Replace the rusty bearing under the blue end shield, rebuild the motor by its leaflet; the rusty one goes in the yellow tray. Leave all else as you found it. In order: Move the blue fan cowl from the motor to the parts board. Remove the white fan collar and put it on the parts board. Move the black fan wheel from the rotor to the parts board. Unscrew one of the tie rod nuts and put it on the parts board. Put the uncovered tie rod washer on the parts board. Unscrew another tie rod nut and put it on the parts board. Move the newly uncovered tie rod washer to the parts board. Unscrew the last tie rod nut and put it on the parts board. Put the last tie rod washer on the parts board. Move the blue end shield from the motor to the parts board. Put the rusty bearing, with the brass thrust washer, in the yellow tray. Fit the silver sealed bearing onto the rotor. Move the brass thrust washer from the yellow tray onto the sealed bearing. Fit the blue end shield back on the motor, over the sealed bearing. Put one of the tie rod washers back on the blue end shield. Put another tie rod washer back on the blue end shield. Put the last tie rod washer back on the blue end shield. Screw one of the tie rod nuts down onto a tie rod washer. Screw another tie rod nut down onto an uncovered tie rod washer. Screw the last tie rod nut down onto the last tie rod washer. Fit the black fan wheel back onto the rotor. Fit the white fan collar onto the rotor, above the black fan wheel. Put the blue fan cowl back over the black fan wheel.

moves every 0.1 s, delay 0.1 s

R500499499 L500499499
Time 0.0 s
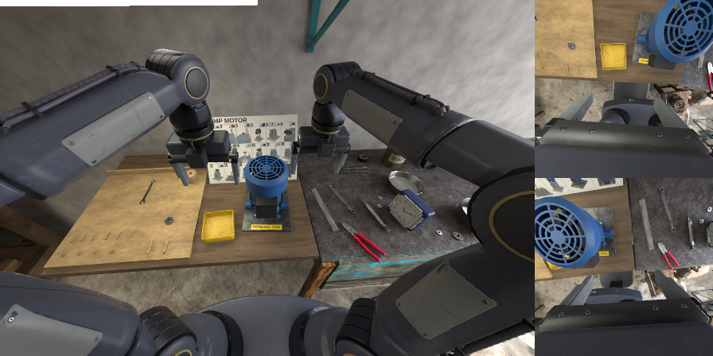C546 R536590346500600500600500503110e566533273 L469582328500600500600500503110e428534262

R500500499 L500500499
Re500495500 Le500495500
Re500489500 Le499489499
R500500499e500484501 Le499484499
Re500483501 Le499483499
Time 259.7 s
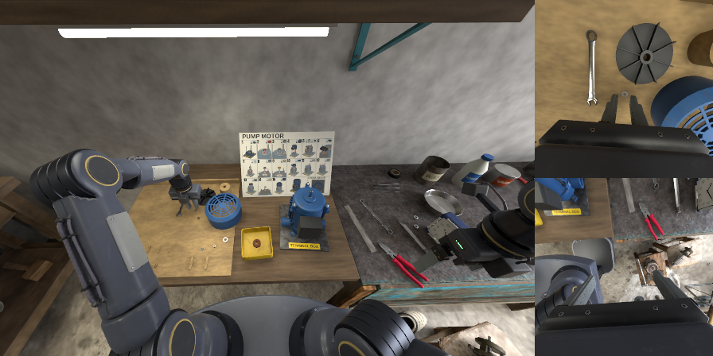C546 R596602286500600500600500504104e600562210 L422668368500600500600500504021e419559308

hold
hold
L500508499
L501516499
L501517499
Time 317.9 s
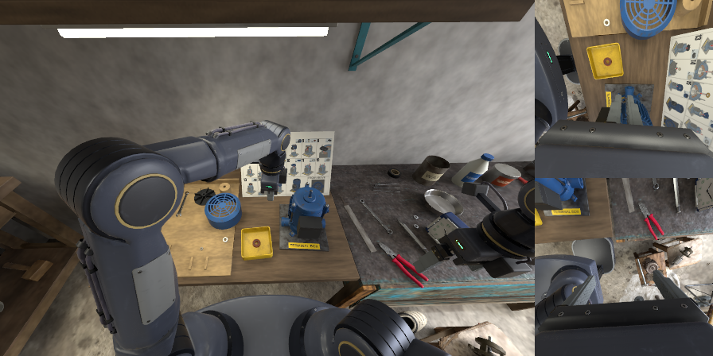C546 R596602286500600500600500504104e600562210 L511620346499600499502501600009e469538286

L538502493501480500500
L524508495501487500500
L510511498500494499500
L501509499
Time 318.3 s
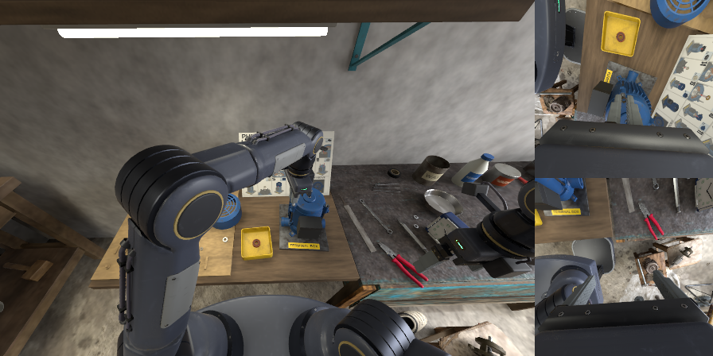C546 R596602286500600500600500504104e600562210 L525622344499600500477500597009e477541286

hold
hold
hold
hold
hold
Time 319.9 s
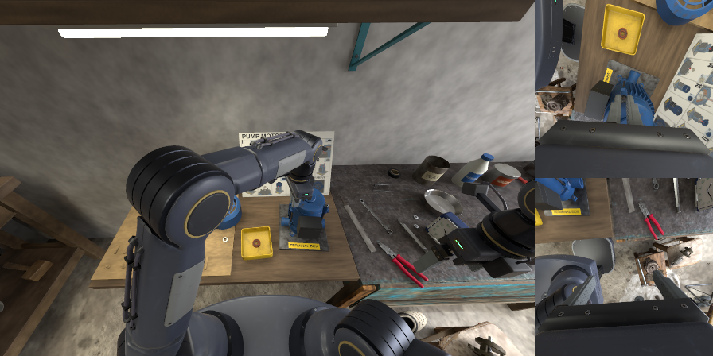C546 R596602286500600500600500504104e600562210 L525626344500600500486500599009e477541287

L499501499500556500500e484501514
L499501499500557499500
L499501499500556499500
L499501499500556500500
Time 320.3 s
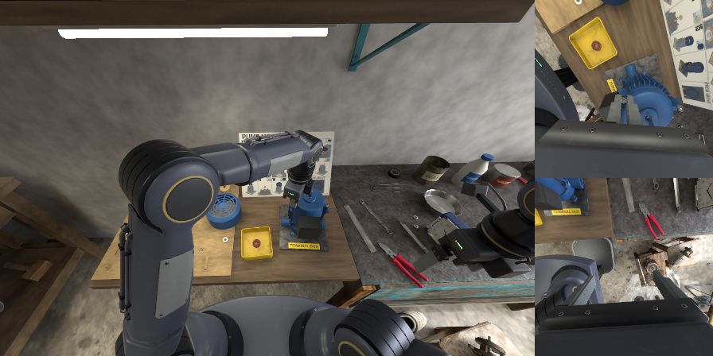C546 R596603286500600500600500504104e600562210 L525626344500600500562500579009e471542292

L499501499500557500500
L499501499499556500500
L499501499499558500500
L499501499500557500500
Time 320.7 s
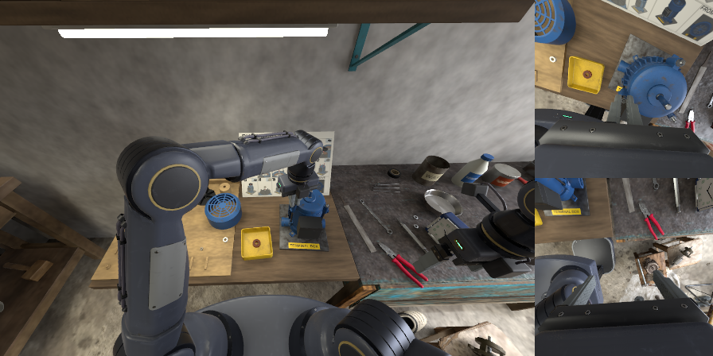C546 R596603286500600500600500504104e600562210 L525626344500600500599500510009e467544297

L499501499500557500500
L499501499500556500500
L499501499500557500500
L499501499500557500500
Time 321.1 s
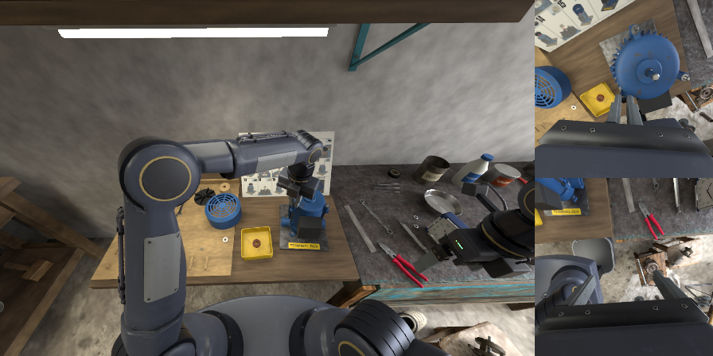C546 R596603286500600500600500504104e600562210 L525626344500600500576500435009e463546301

L499501499499557500500
L499501499499556500500
L499501499500556499500
L499501499500556499500
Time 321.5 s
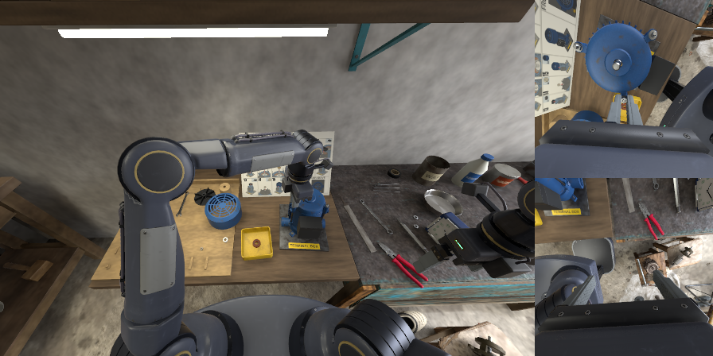C546 R596603286500600500600500504104e600562210 L525626344500600500506500400009e459549305

L499501499500557500500
L499501499500557500500
L499501499500557500500
L499501499500557500500e491513514
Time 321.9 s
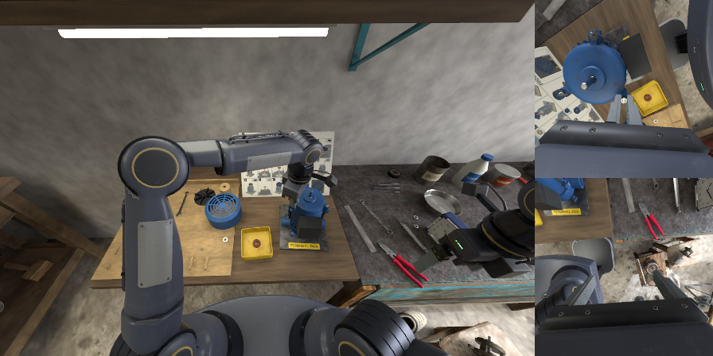C546 R596603286500600500600500504104e600562210 L525626344500600500433500426009e456552310

L499501499500557500500
L499501499500558500500
L499501499500557500500
L499500499499552500500
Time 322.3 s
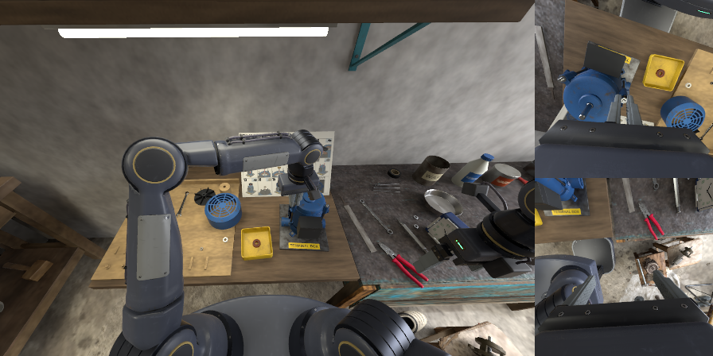C546 R596602286500600500600500504104e600562210 L525626344500600501400500499009e453557315

L499500499499533500500
L499500499500514499500
hold
hold
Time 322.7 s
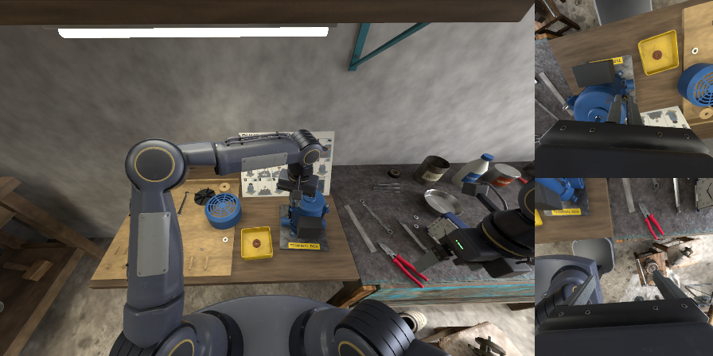C546 R596602286500600500600500504104e600562210 L525626344500600500404500528009e452558316

L499500499500500500510
L499500499500500500507
hold
hold
L499500499500496500500
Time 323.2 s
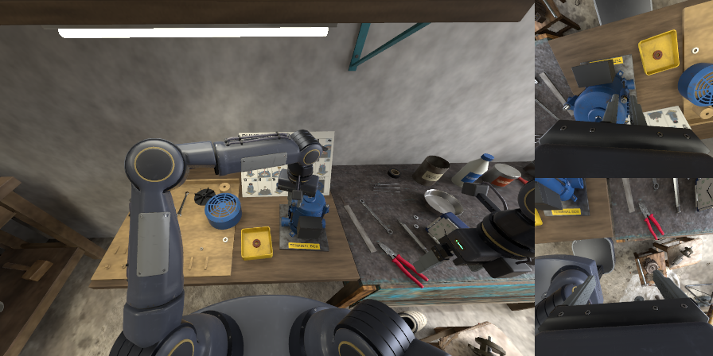C546 R596603286500600500600500504104e600562210 L525626344500600500404500528019e452559316

L499499499500478500500
L499499499500457500500
L499499499500446500500
L499499499500444500500
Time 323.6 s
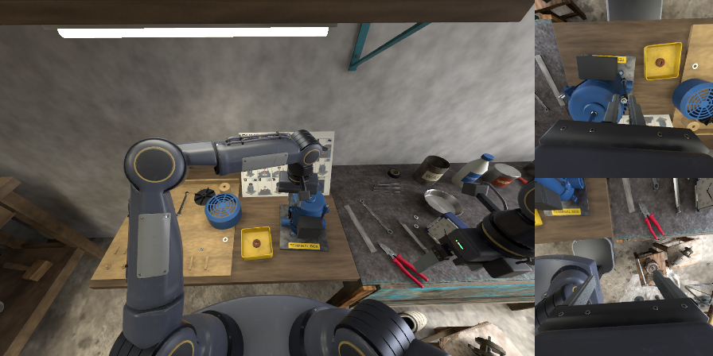C546 R596602286500600500600500504104e600562210 L525627344500600500401500489016e454556313

L499498499500443500500
L498499499500443500500e506491491
L498499499500444500500
L499499499500444500500
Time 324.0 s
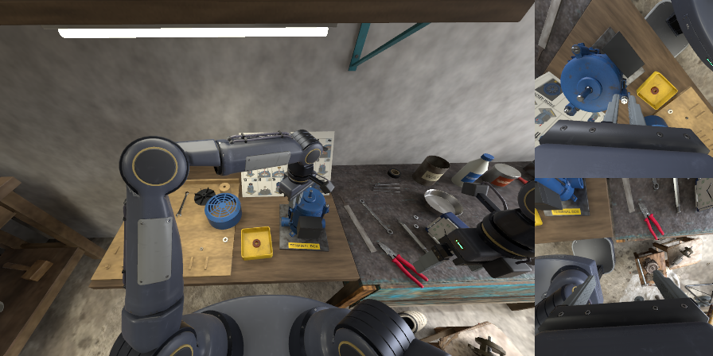C546 R596603286500600500600500504104e600562210 L525627344500600500440500420016e456552309

L499499499500444500500
L499499499500445500500
L499499499500444500500
L499499498500444500500
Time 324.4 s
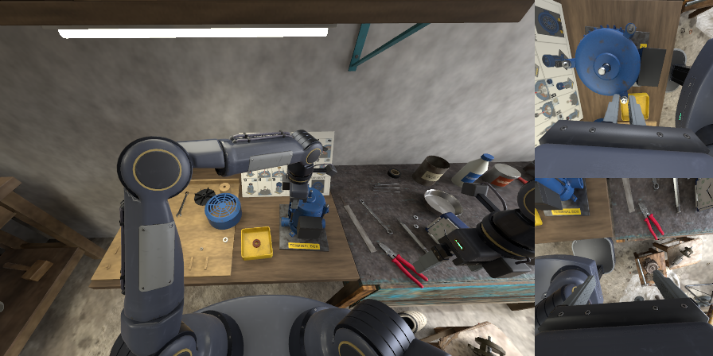C546 R596603286500600500600500504104e600562210 L525626344500600500515500401016e460548304

L498499499500444500500
L498499499500444500500
L498499499500443500500
L499499499500444500500
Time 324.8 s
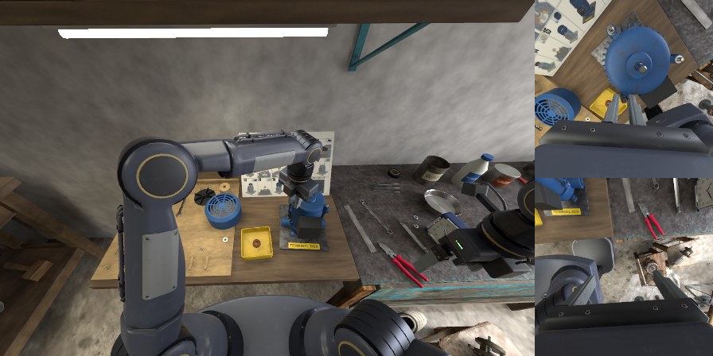C546 R596603286500600500600500504104e600562210 L525626344500600500582500443016e464545300

L499499499500444500500
L499499499500444500500
L499499499500444500500e509497492
L499500499500443500500
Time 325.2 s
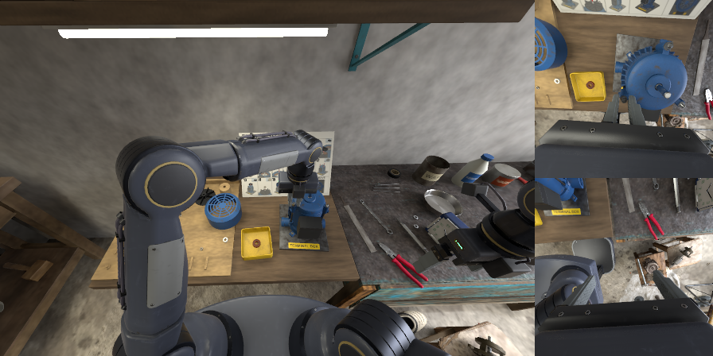C546 R596603286500600500600500504104e600562210 L525626344500600500598500519016e468543295

L499500499500443500500
L499499499500444500500
L499499499500444500500
L499499499500444500500
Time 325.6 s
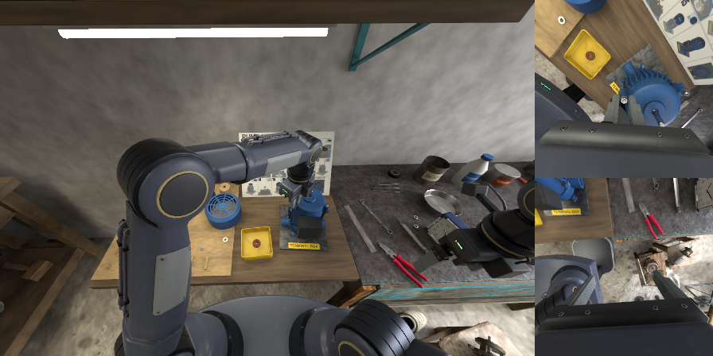C546 R596603286500600500600500504104e600562210 L525626344500600500554500584016e472542291

L499499499500444500500
L499499499500447500500
L499499500501467500500
L499499500501488500500
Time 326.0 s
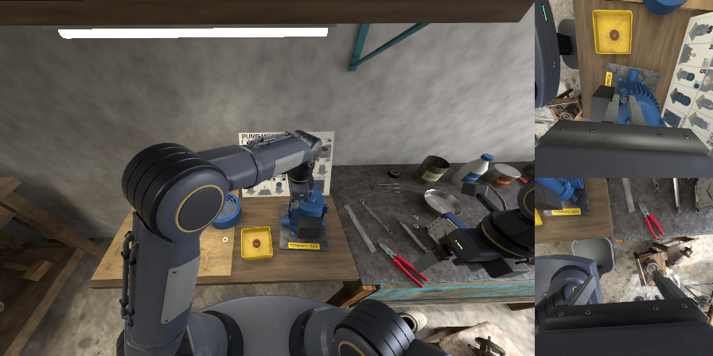C546 R596603286500600500600500504104e600562210 L524626344500600500481500598016e477541287

L499500499500498500500
L499500499500500500484
hold
hold
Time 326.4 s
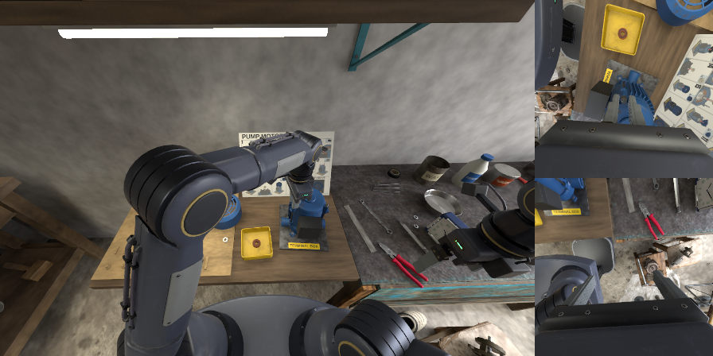C546 R596603286500600500600500504104e600562210 L525626344500600500476500597015e477541287

hold
L499499499500504500500
L499499499500522500500
L499499499500543500500
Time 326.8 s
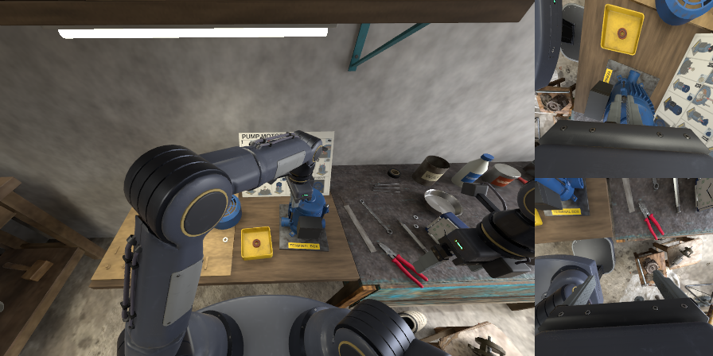C546 R596603286500600500600500504104e600562210 L525626344500600500481500598009e476541287

L499499499500554500500
L499499499500556500500
L499499499500557500500
L499499499499556500500
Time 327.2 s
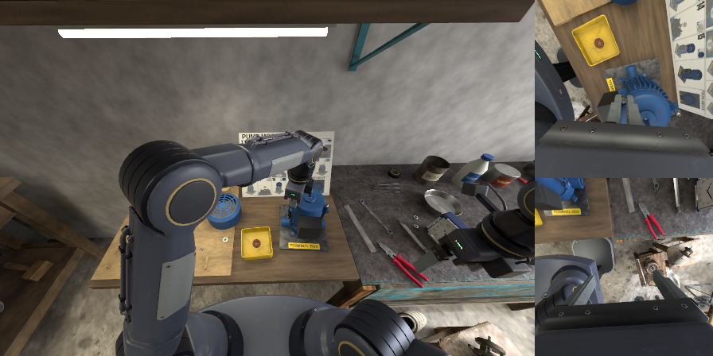C546 R596603286500600500600500504104e600562210 L525626344500600501554500584009e472542292

L499499499499556500500
L499499499500556500500
L499499499500556499500
L499499499500557499500
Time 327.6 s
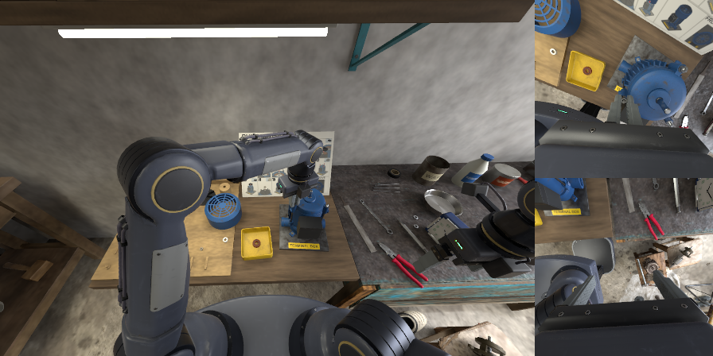C546 R596603286500600500600500504104e600562210 L525626344500600500598500520009e467543296

L499499499500556500500
L499499499500556500500
L498499499500556500500
L498499499500556500500e489508514
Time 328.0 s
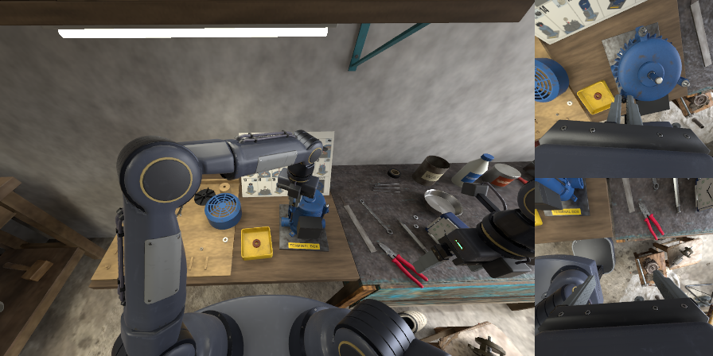C546 R596603286500600500600500504104e600562210 L525626344500600500582500443009e463546301

L498499499500556500500
L498499499500557500500
L498499499500556500500
L498499499500556500500
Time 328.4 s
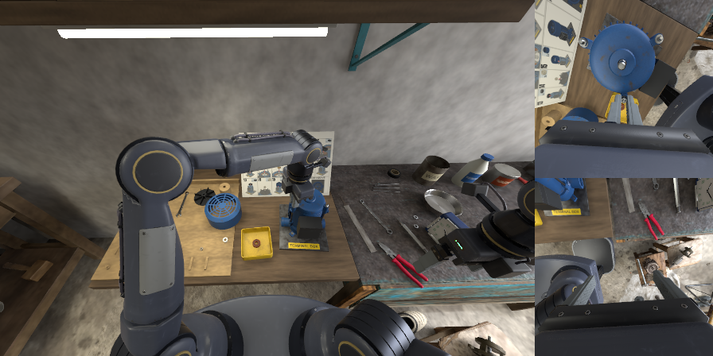C546 R596603286500600500600500504104e600562210 L525626344500600500515500401009e458549306

L498499499500555500500
L498499499500556500500
L498499499500555500500
L498499499500557500500
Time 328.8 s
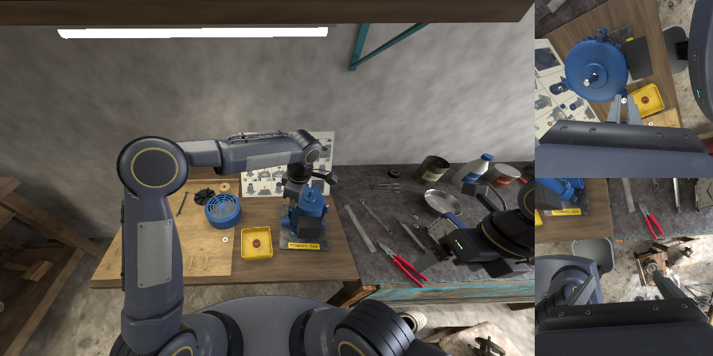C546 R596603286500600500600500504104e600562210 L525626344500600500440500420009e455552310

L499499499500556500500
L499499499500557500500
L499499499500557500500
L498499499500553499500e493513511
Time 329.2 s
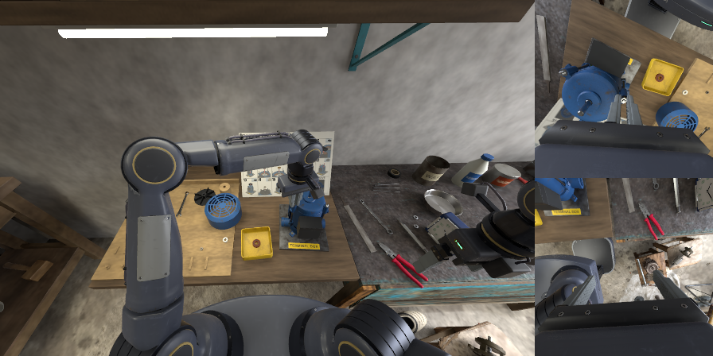C546 R596603286500600500600500504104e600562210 L525626344500600500401500488009e453557314

L498499499500534499500
hold
hold
hold
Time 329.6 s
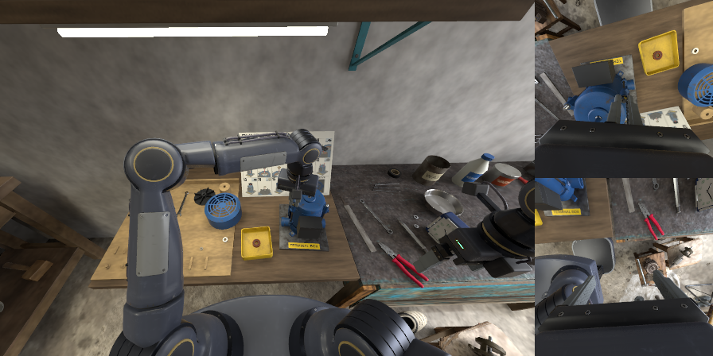C546 R596602286500600500600500504104e600562210 L525626343500600500404500529009e451559316

L499499499500500500510
L499499499500500501507
hold
hold
L499500499501487500500
